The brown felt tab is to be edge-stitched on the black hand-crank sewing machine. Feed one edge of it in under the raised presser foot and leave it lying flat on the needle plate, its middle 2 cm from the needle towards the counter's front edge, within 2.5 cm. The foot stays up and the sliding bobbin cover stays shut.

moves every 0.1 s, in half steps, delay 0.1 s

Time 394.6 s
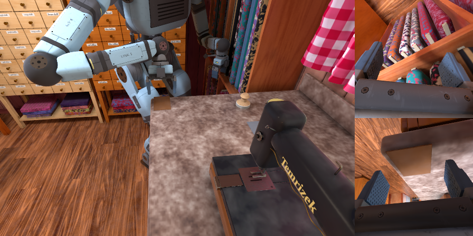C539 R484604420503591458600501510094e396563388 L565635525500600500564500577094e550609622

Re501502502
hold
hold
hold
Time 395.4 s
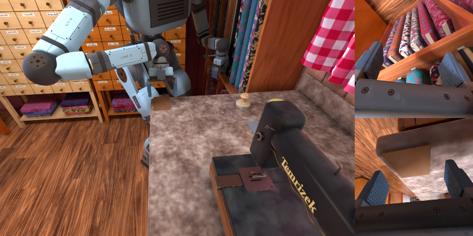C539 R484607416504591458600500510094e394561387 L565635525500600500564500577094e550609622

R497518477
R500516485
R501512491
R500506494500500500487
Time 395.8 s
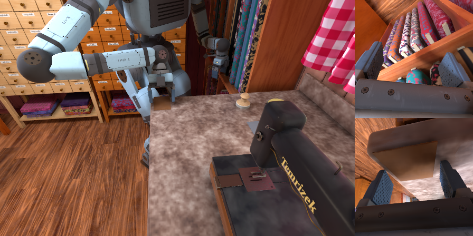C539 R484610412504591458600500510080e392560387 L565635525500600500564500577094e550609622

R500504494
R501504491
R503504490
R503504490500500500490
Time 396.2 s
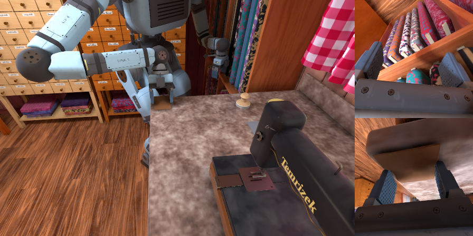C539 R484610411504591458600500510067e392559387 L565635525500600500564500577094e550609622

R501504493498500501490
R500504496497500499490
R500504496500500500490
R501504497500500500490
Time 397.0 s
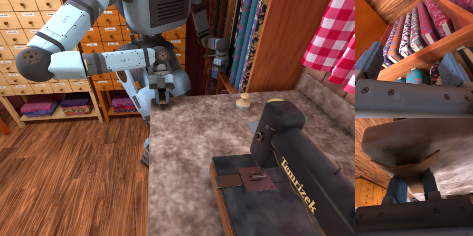C539 R484610410504591459599500510027e392559387 L565635525500600500564500577094e550609622

R497504499500500500490
R499504498
hold
hold
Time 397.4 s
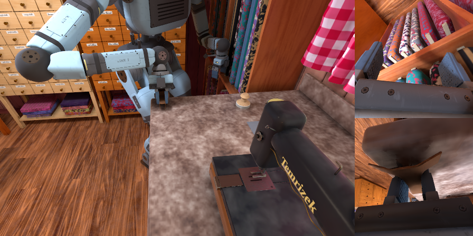C539 R484610410504591459599500510023e392559387 L565635525500600500564500577094e550609622

R503484490498496501505
R509460479498490501500
R522438454499476498500
R534426430500462500500
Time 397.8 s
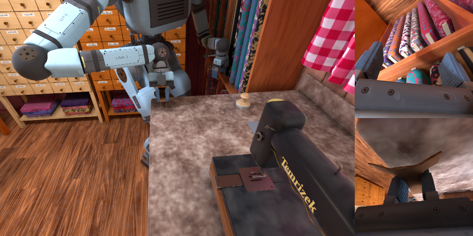C539 R486605407507591458599500516023e391556386 L565635525500600500564500577094e550609622

R540428412500454500500
R544440402500454500500e482434483
R544454397499454498500e489450489
R545464393499452498500
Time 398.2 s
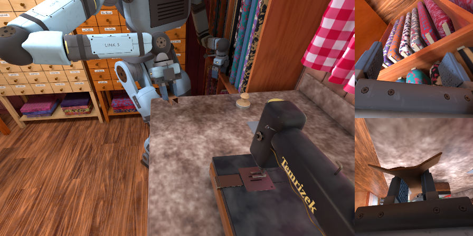C539 R495590387520591463588500548023e388543382 L565635525500600500564500577094e550608622

R544478391500452500500
R545488389500452500500
R545496389499452498500
R544498387500454500500
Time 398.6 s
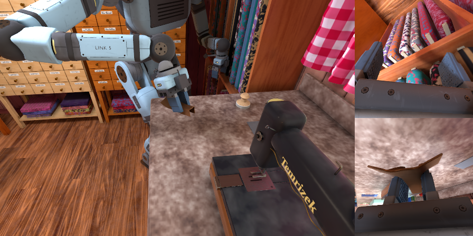C539 R505586363532591473565500576023e389539381 L565635525500600500564500577094e550609622

R542498387500454500500
R543500389498452501500
R544502391498452501500
R548504391500452500500
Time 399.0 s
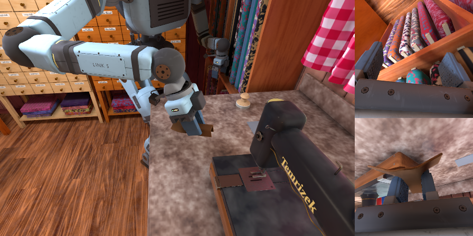C539 R515585335540591488529500596023e403544377 L565635525500600500564500577094e550609622

R552510394500454500500e603518483
R556514399498454501500e619512485
R552516416498462501500e619506490
R544518439498472501500
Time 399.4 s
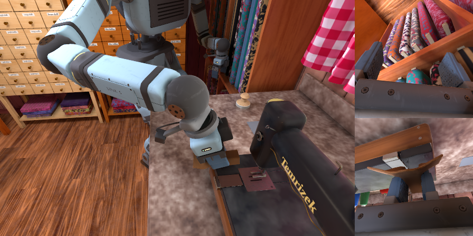C539 R527587314543590502497499600023e428546374 L565635525500600500564500577094e550609622

R526512470498486501500
R510506494
hold
R499504503
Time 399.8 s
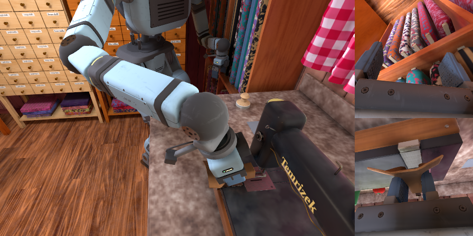C539 R530588309543590504491501600023e436546374 L565635525500600500564500577094e550608622

hold
hold
hold
hold
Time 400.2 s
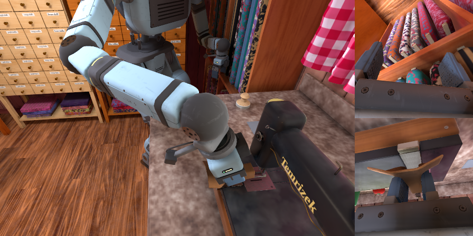C539 R530588310542590504491500600023e436546374 L565635525500600500564500577094e550608622

R500502500
hold
hold
hold
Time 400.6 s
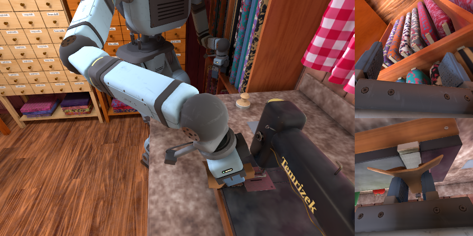C539 R530589310542591504491500600023e436546374 L565635525500600500564500577094e550608622

R496508502
R494516500
R496516500
R499514498
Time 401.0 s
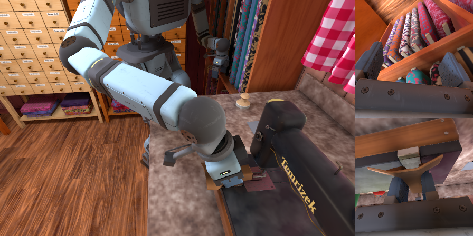C539 R529591310542591504490500600023e435547374 L565635525500600500564500577094e550609622

R502510499
R500506500500500500540
R500508500500500500540
R500508500501500502540
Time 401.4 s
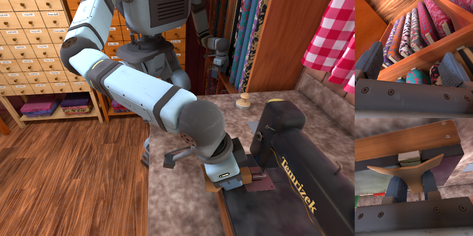C539 R529592309542590504491501600049e435548375 L565635525500600500564500577094e550608622

R501508502501500502520
hold
hold
hold
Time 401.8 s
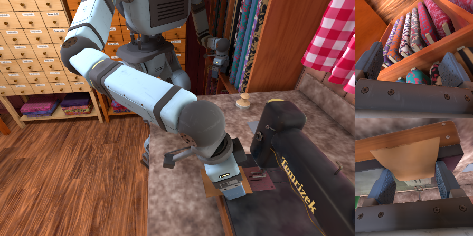C539 R529592310542591504491500600069e436548375 L565635525500600500564500577094e550608622

hold
hold
hold
hold
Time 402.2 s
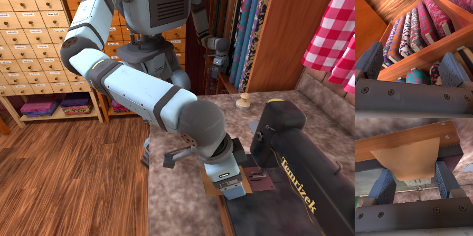C539 R529592310542591504491500600069e436548375 L565635525500600500564500577094e550608622

hold
hold
hold
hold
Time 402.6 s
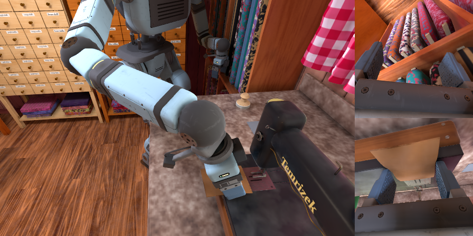C539 R529592310542591504491500600069e436548375 L565635525500600500564500577094e550608622

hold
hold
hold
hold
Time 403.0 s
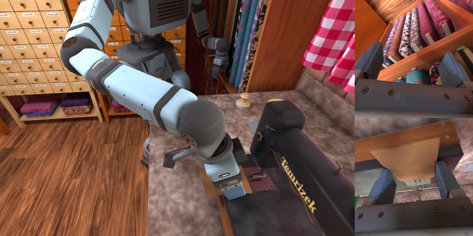C539 R529592310542591504491500600069e436548375 L565635525500600500564500577094e550608622

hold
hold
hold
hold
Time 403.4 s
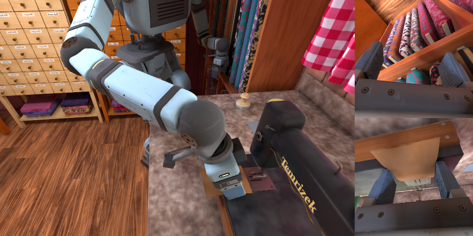C539 R529592310542591504491500600069e436548375 L565635525500600500564500577094e550608622

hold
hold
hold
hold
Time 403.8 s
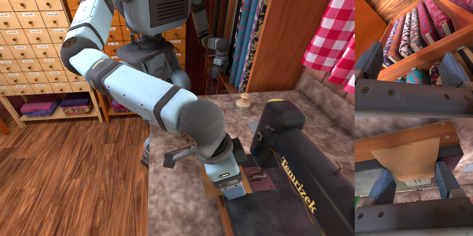C539 R529592310542591504491500600069e436548375 L565635525500600500564500577094e550608622

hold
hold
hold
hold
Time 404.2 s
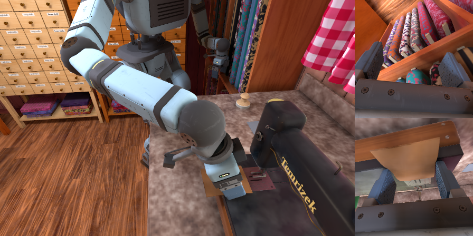C539 R529592310542591504491500600069e436548375 L565635525500600500564500577094e550608622

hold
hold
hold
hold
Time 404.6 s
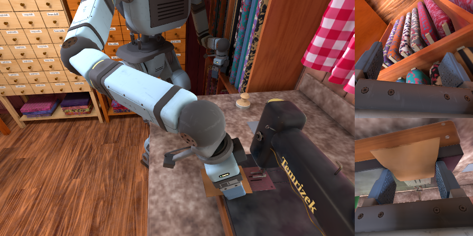C539 R529592310542591504491500600069e436548375 L565635525500600500564500577094e550608622

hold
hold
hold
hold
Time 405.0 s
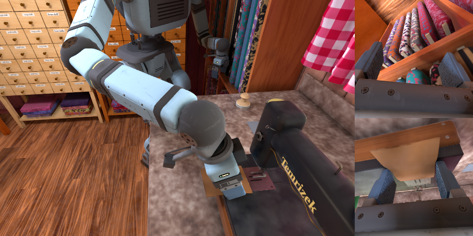C539 R529592310542591504491500600069e436548375 L565635525500600500564500577094e550608622

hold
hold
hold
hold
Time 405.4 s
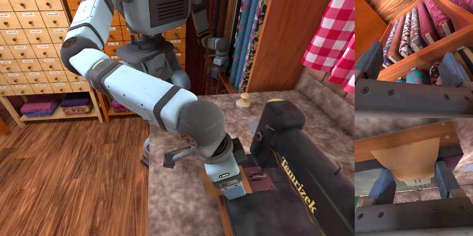C539 R529592310542591504491500600069e436548375 L565635525500600500564500577094e550608622

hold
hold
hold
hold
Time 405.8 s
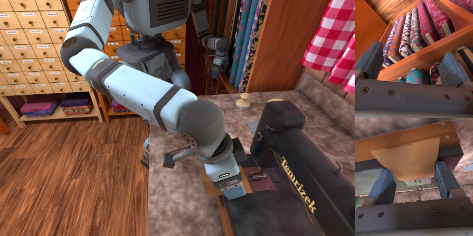C539 R529592310542591504491500600069e436548375 L565635525500600500564500577094e550608622

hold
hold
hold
R503506501501500497500
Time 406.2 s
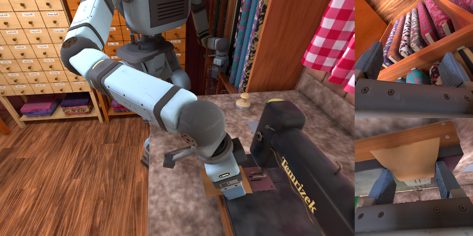C539 R529592310542591504491500600069e436548375 L565635525500600500564500577094e550608622

R509504501501500491500
R518502501501498482500
R527502502502498473500
R531502502504500468500
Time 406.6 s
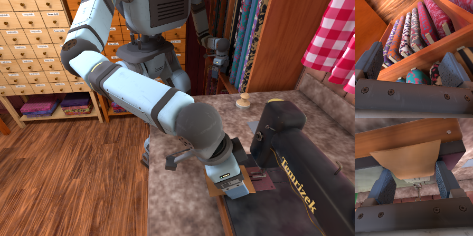C539 R532591310550586505490500599069e435549375 L565635525500600500564500577094e550609622

R533502502503502466500
R534502503503500466500
R528502504503500471500
R520502501501500476500
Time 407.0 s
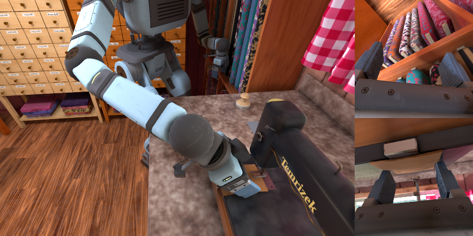C539 R538590311569572507490500600069e435555377 L565635525500600500564500577094e550608622

R513504499501500487500
hold
hold
hold
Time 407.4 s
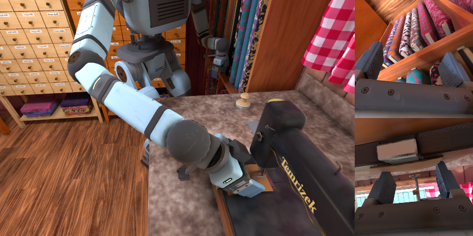C539 R540590311575566507491500600069e435558378 L565635525500600500564500577094e550608622

R502506499500500500515
hold
hold
hold
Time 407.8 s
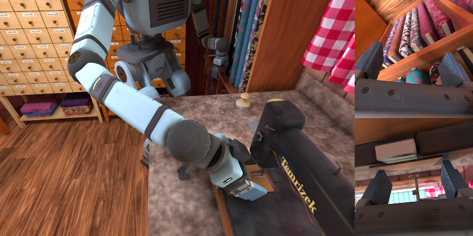C539 R540590311575565507491500600084e435558378 L565635525500600500564500577094e550608622

R495498498500500504500
R484484498499500509500
R466468497498500512510
R446460496498500516500e455464486
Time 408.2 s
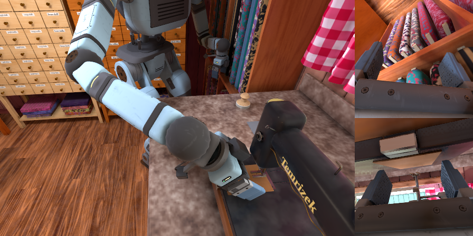C539 R536587310572569507491500600084e431555377 L565635524500600500564500577094e550609622

R433460495499500518500
R430464492499498518500
R439470493501498517500
R452474494500500515500
